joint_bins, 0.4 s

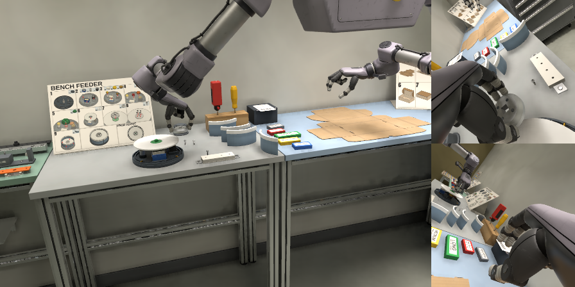R joints -7 34 109 96 -59 -66, 430 -220 178, 25 51 -83, 37 74 56, 40, tips 15 19 124, 23 74 126, 5 75 125, -11 40 66, -27 37 60. L joints 8 42 83 80 -91 -86, 410 440 112, 0 -2 -100, -12 99 -2, 52, tips 15 -13 124, 23 -80 125, 5 -80 125, -12 -42 56, -28 -39 52. Torso joints 623. Base. Camera -885 591 503, 92 -20 -34, -23 -97 -6

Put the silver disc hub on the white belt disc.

128 128 128 128 128 128 108 128 128 128 128 128 128 128 128 128 128 128 128 128 128 128 137 149 84 147 146 120 99 128 128 128 128 128 128 128 128 128 128 128 128 128 128 128 128 128 128 128
